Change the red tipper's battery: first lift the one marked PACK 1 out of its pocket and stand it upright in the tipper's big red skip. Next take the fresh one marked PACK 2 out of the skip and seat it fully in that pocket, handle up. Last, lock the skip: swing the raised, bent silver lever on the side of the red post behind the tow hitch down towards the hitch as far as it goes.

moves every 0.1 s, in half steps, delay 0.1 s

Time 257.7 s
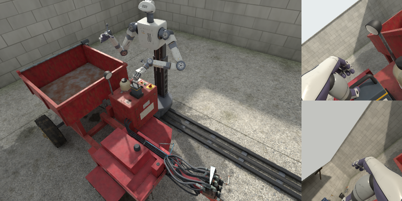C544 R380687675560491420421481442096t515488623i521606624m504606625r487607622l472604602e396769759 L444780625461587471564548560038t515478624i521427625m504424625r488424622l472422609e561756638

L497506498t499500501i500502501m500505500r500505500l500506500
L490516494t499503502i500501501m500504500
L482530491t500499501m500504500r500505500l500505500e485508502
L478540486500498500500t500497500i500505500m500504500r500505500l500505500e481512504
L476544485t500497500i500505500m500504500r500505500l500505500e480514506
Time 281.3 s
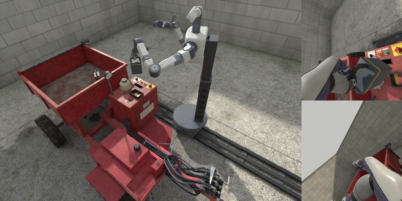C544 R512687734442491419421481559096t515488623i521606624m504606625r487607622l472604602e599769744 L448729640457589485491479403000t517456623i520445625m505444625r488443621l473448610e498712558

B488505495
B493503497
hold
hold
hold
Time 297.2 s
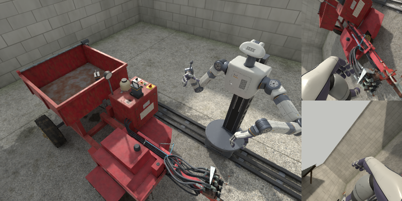C544 R570726533540491409409481462096t515488623i521606624m504606625r487607622l472604602e605809611 L631774412488590458583486445040t515480624i521425625m504426625r487425621l473423609e730753430

hold
hold
hold
hold
L500504500
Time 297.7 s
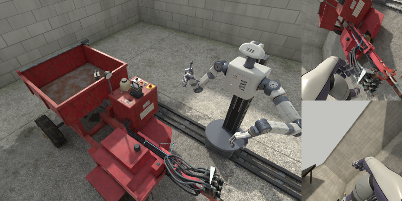C544 R570726533540491409409481462096t515488623i521606624m504606625r487607622l472604602e604809611 L631775412488590458583486445040t515480624i521425625m504426625r487425621l473423609e730754430

L502512501502494501500
L504522500505488503500
L504538500510478504500
L506550499511470505500
L507560500512466508500
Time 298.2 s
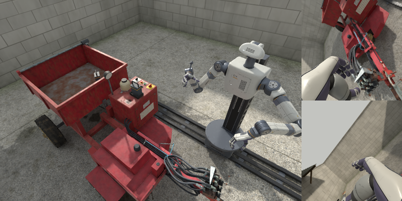C544 R570726533540491409409481462096t515488623i521606624m504606625r487607622l472604602e605809611 L632781413491592462589490456040t515480624i521425625m504426625r487425621l473423609e733756431

L509560501512466510500
R500500500 L509560501512464510500
L509562501512464510500
L509564501511464512500
L509562501510466514500
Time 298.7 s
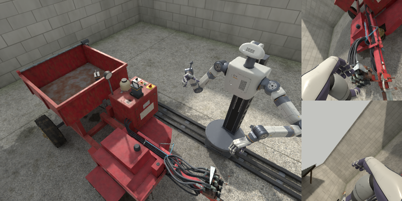C544 R569726533540491409409481462096t515488623i521606624m504606625r487607622l472604602e604809611 L634797413494595469599502486040t515480624i521425625m504426625r487425621l473423609e741761434

L511562502509466513500
L511562502509464513500
L511564502509464513500
L509564501508464514500
L511566502506466516500
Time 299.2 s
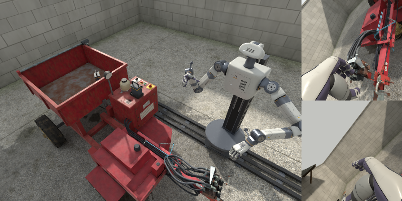C544 R569726533540491409409481462096t515488623i521606624m504606625r487607622l472604602e604809611 L637813413492596474598513516040t515480624i521425625m504426625r487425621l473423609e746767438

L511566502505466518500
L511566502504464517500
L510566504504464517500
L510568504502464515500
L511566502502464515500
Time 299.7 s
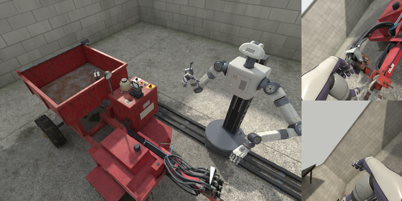C544 R569726533540491409409481462096t515488623i521606624m504606625r487607622l472604602e604809611 L639829414485596474586525545040t515480624i521425625m504426625r487425621l473423609e749780446

L512568503499464516500e501568550
L511568505498464518500e497570557
L510568504496466517500
L508568503495466516500
L508570503495466516500
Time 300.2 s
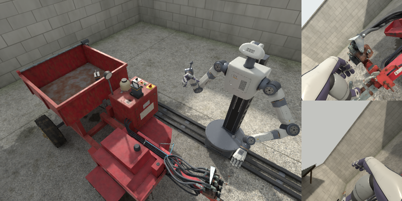C544 R570726533540491409409481462096t515488623i521606624m504606625r487607622l472604602e604809611 L641844414481593469566535566040t515480624i521425625m504426625r487425621l473423609e749794457

L509570501493466515500
L507572497493466515500
L503574492492470512500e456552569
L498566489495478508500e456536548
L495550485495488504500e464520527
